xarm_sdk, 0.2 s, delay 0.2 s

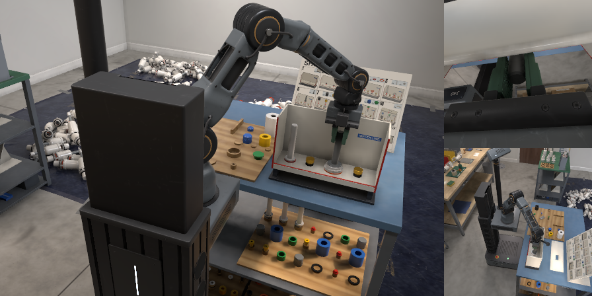R 378 -350 173, 0 -1 -100, -4 -100 1, 20. Base. Camera -730 -365 701, 83 29 -48, 35 -94 3
arm.set_servo_cartesian([378.0, -349.8, 173.3, 179.6, -0.3, -2.0])
arm.set_gripper_position(178)
base.move(0.0, 0.0, 0.0)

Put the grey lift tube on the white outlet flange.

arm.set_servo_cartesian([378.1, -349.2, 208.1, 179.6, -0.3, -2.0])
arm.set_gripper_position(314)
